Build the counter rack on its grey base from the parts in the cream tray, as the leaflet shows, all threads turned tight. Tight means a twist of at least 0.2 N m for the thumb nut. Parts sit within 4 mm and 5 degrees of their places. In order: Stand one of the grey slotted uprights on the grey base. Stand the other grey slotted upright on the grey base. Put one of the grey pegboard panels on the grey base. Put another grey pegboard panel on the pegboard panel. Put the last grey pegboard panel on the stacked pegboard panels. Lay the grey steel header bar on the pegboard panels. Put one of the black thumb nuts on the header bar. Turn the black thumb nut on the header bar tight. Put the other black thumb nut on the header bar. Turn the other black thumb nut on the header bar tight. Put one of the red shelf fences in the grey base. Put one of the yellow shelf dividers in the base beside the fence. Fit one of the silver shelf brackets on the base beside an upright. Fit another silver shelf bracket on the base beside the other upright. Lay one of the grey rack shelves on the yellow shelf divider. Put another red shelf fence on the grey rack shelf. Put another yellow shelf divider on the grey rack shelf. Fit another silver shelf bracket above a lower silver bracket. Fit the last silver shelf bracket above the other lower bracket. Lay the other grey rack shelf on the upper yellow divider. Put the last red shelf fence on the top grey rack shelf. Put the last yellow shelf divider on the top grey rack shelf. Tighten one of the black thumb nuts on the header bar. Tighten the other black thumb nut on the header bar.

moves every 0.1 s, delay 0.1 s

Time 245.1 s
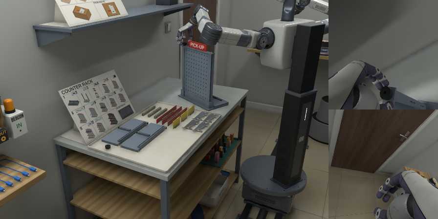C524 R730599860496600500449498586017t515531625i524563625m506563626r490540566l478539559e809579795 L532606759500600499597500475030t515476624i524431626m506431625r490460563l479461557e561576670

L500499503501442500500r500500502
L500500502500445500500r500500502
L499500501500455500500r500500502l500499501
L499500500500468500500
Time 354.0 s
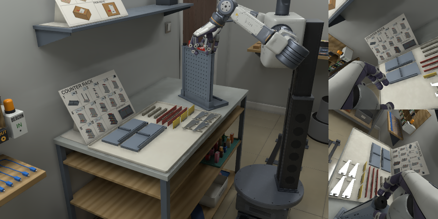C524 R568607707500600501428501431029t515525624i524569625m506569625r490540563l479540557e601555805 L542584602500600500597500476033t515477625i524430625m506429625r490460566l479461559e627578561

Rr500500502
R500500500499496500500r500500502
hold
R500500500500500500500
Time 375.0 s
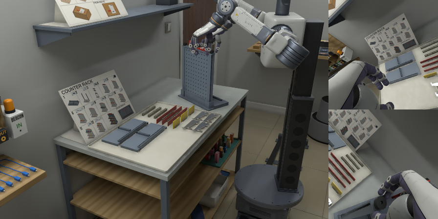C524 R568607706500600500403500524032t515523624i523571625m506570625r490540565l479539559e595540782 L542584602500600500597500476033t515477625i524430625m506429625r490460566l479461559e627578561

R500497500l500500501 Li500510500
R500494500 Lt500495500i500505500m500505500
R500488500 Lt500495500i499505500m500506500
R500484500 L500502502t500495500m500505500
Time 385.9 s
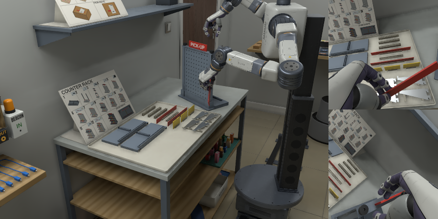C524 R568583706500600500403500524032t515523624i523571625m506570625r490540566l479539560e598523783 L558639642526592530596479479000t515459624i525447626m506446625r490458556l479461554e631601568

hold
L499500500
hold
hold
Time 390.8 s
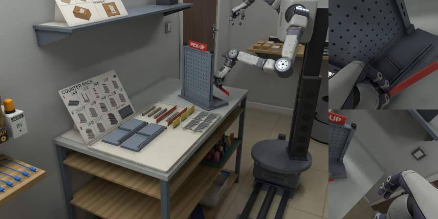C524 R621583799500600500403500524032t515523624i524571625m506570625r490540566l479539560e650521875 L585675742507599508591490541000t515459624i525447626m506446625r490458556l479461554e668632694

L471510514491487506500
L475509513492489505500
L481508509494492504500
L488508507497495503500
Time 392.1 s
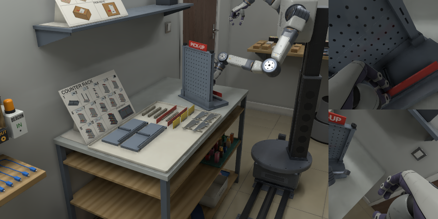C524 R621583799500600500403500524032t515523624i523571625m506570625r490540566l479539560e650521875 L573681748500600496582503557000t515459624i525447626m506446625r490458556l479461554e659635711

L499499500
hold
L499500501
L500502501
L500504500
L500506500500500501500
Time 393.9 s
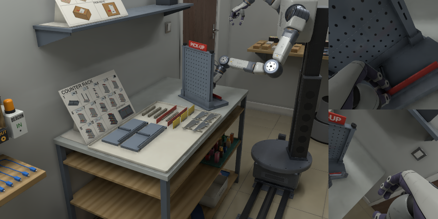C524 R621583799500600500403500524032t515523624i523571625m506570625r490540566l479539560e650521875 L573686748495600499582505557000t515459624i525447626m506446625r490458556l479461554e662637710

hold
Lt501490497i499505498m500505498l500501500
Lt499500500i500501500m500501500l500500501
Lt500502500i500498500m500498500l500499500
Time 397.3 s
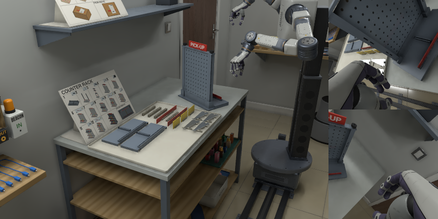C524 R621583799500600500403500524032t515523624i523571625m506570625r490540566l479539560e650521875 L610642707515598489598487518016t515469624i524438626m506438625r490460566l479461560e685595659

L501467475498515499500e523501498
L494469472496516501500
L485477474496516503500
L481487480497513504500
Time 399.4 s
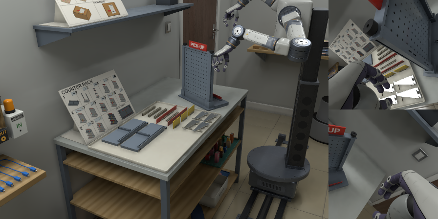C524 R606583782500600500407500537032t515523624i523571625m506570625r490540566l479539560e644521851 L573628679503597477596491474016t515469624i524438626m506438625r490460566l479461560e654591628

B513566463
B511564464
B508559467
B506553471
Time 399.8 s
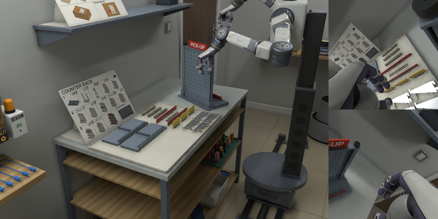C524 R596583769500600500411500546032t515523624i523571625m506570625r490540566l479539560e642521837 L553628670501597477593491464016t515469624i524438626m506438625r490460566l479461560e633591614

B504545475
B502536479
B502527485
B501516491
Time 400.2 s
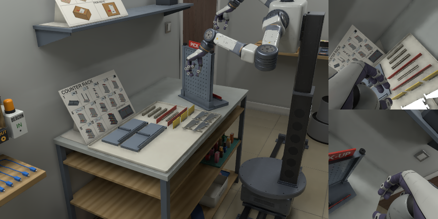C524 R588583759500600500415500552032t515523624i523571625m506570625r490540566l479539560e640521823 L539629664499597478590491457016t515469624i524438626m506438625r490460566l479461560e614591601

hold
hold
L502498502
hold
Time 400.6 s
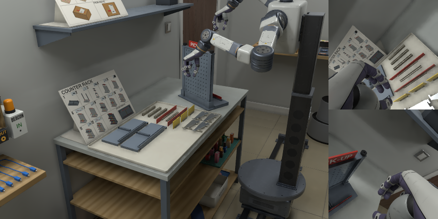C524 R587583757500600500416500554032t515523624i523571625m506570625r490540566l479539560e640521821 L536629663499597478589491456016t515469624i524438626m506438625r490460566l479461560e610591599

hold
hold
hold
hold
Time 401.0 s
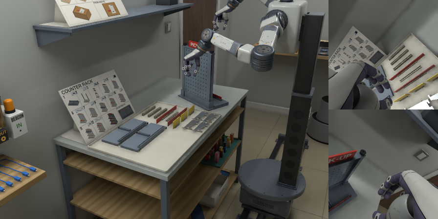C524 R587583758500600500416500554032t515523624i523571625m506570625r490540566l479539560e640521821 L536628663499597478589491456016t515469624i524438626m506438625r490460566l479461560e610591599

hold
hold
R500504500e500504500 L500504500e500504500
R499510499e500510500 L499511499e500510500
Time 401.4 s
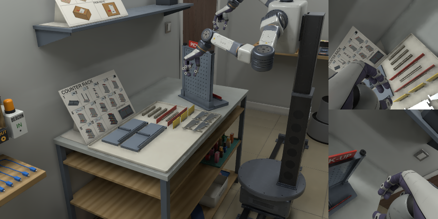C524 R588583758500600500416500554032t515523624i523571625m506570625r490540566l479539560e640521821 L536628663499597477589491456016t515469624i524438626m506438625r490460566l479461560e610591599

R500518500e500518500 L500518500e500518500
R500523500e500522500 L500523500e500522500
R500528500e499525500 L500527501e501525500
R500528500e498526500 L500529500e501525500
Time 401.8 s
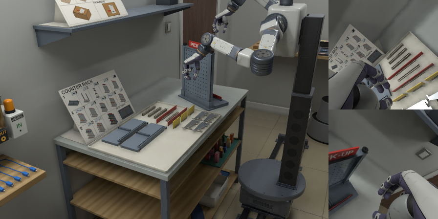C524 R588589758500600500416500554032t515523624i523571625m506570625r490540566l479539560e639527821 L536635663499597478589491456016t515469624i524438626m506438625r490460566l479461560e610597599

R500526500e499525500 L500526500e501524500
R500523500e500523500 L500523500e500523500
R500522500e500522500 L500522500e500523500
R500522500e500522500 L500521500e500522500
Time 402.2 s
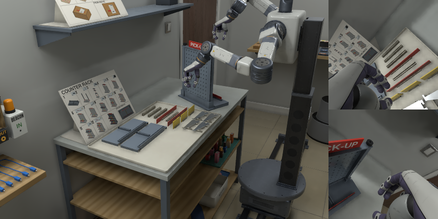C524 R587599758500600500416500554032t515523624i523571625m506570625r490540566l479539560e639537821 L536645663499597477589491456016t515469624i524438626m506438625r490460566l479461560e610607599

R500522500e500522500 L500522500e500522500
R500522500e500522500 L500522500e500522500
R500522500e500522500 L500522500e500522500
R500521500e500522500 L500521500e500522500
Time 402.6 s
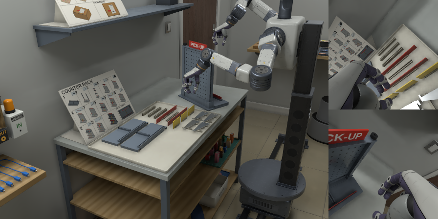C524 R587608758500600500416500554032t515523624i523571625m506570625r490540566l479539560e639545821 L536654663499597477589491456016t515469624i524438626m506438625r490460566l479461560e610616599

R500521500e501522500 L500520500e499522500
R500523500e500523500 L500523500e500523500
R500522500e500523500 L500523500e500523500
R500521500e500522500 L500522500e500522500
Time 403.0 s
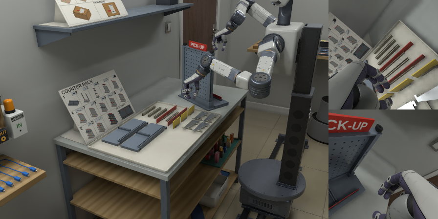C524 R588617758500600500416500554032t515523624i523571625m506570625r490540566l479539560e639554821 L536662663499597477589491456016t515469624i524438626m506438625r490460566l479461560e610625599

R500518500e502520500 L499517500e499521500
R500512500e502515500 L500512500e498516500
R500505500 L500505500e499508500
hold
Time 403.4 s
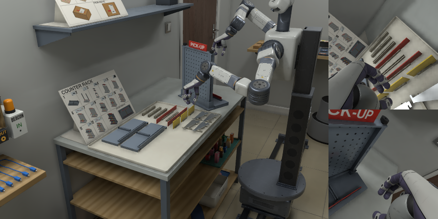C524 R587624758500600500416500554032t515523624i523571625m506570625r490540566l479539560e639562821 L536670663499597478589491456016t515469624i524438626m506438625r490460566l479461560e610633599

hold
hold
hold
hold
L497503501500501501500
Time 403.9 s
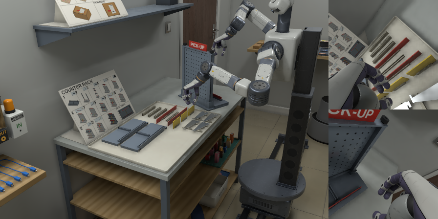C524 R587624758500600500416500554032t515523624i524571625m506570625r490540566l479539560e640562821 L536670663498597477589491456016t515469624i524438626m506438625r490460566l479461560e610633599

L494507502500502502500
L489512503500503504500
L485516503500503505500
L483519502500503506500
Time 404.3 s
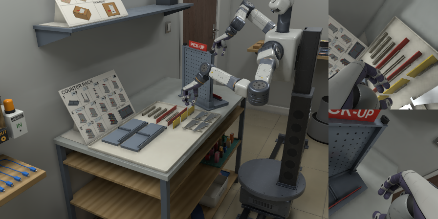C524 R588624758500600500416500554032t515523624i523571625m506570625r490540566l479539560e640563821 L534672664496597477589493454016t515469624i524438626m506438625r490460566l479461560e610633599

L484518502500503505500
L488513501500502504500
L493508501
hold
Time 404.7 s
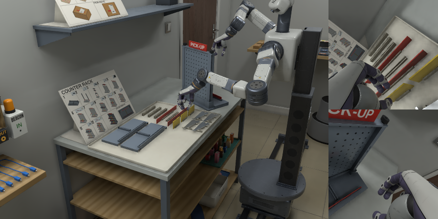C524 R587624758500600500416500554032t515523624i523571625m506570625r490540566l479539560e640563821 L528679664489597477587499451016t515469624i524438626m506438625r490460566l479461560e608633600

L499501500500500501500
L500500500
hold
hold
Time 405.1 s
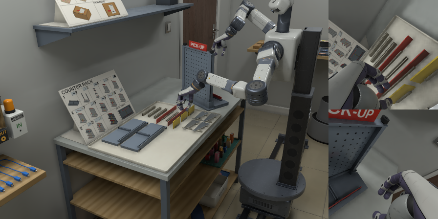C524 R588624758500600500416500554032t515523624i523571625m506570625r490540566l479539560e640563821 L527680664487597477587500451016t515469624i524438626m506438625r490460566l479461560e608633600

L500503500
L500507500
L500511500
L500514500
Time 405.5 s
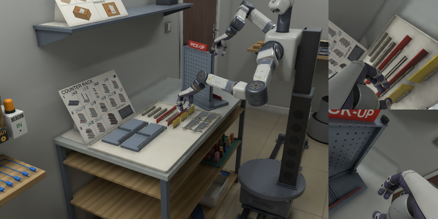C524 R588624758500600500416500554032t515523624i523571625m506570625r490540566l479539560e640563821 L527681664487597478587500451016t515469624i524438626m506438625r490460566l479461560e608634600

L500514500
L500512500
L500509500
L500506500
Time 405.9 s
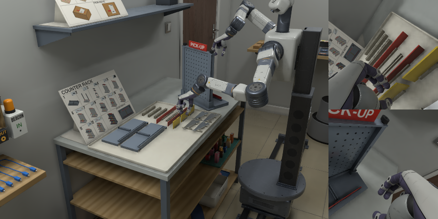C524 R587624758500600500416500554032t515523624i523571625m506570625r490540566l479539560e640563821 L527686664487597478587500451016t515469624i524438626m506438625r490460566l479461560e609636601

L500503500
hold
hold
Lt500495500i500506500m500505500
hold
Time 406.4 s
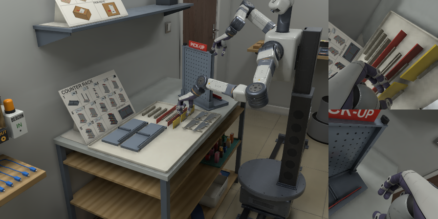C524 R588624758500600500416500554032t515523624i523571625m506570625r490540566l479539560e640563821 L527688664487597478587500451016t515469624i524438626m506438625r490460566l479461560e609636601

Lt500495500i500506500m500505500
Lt500496500i500506500m500505500
Lt500496500i500506500m500505500
Lt500496500m500505500
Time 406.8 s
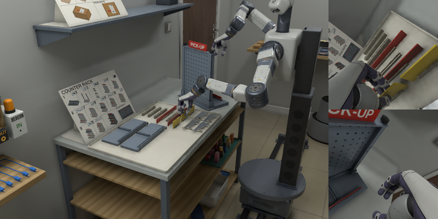C524 R588624758500600500416500554032t515523624i523571625m506570625r490540566l479539560e640563821 L527687664487597478587500451002t515462624i524446626m506446625r490460566l479461560e609636601

Lt500498499i499504498m500501499
Lt501490496i498506497m500503497r500500498l500500498
Lt502482493i497509496m499506496r500500497l501500497
Lt502480492i497510496m499508496r500500497
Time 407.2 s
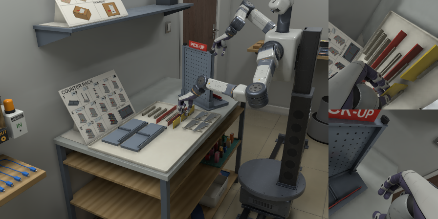C524 R587624758500600500416500554032t515523624i524571625m506570625r490540566l479539560e640563821 L527688664487597478587500451000t515461624i524447626m506447624r490460565l478461559e609636601

Lt502482493i497511496r500500497l501499497
Lr500500497
Lr500500497l500500498
Lr500500497l500500498
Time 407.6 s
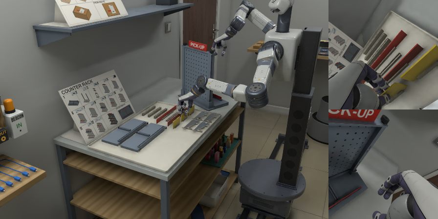C524 R587624758500600500416500554032t515523624i523571625m506570625r490540566l479539560e640563821 L527687665487597478587500451000t515460624i524448626m505447624r490460560l479460555e609636601

hold
Lr500499498l500499498
L500499500
L500496500
L500492500m500507497r499499499l500499499
L501487500e498491497
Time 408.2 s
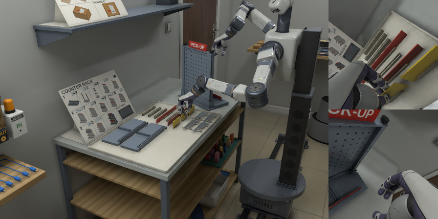C524 R587624758500600500416500554032t515523624i524571625m506570625r490540566l479539560e640563821 L527687665487597478587500451000t515460624i524448626m505447624r490459558l479459552e609636601

L501486501
L500488501r500499499l500499499
L500493501
hold
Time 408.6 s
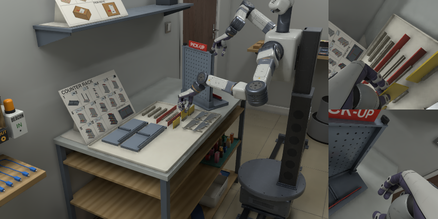C524 R588624758500600500416500554032t515523624i523571625m506570625r490540566l479539560e640563821 L527682665487597478587500451000t514460624i523448626m506447625r490458557l478458551e608633600

hold
L500500499
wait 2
Lr500499499l501501501
hold
Ll501501501
Ll501501501
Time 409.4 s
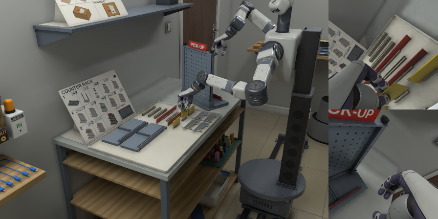C524 R588624758500600500416500554032t515523624i523571625m506570625r490540566l479539560e640563821 L527681665487597478587500451000t514460624i523448626m506447625r490457556l479459552e608633600

hold
Ll501501501
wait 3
L502498498
L505496493501500500500
L512492485502499500500
L518488477503497500500
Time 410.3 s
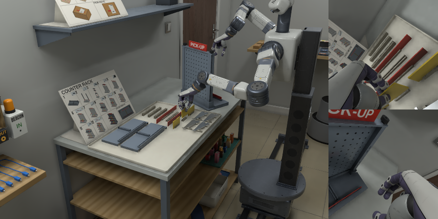C524 R587624758500600500416500554032t515523624i523571625m506570625r490540566l479539560e640563821 L528680663487597478587501451000t514460624i523448626m506447625r490457556l479460552e610634600

L525482469504496501500
L529479462505496501500
L532477459505498501500
L532475460506499501500
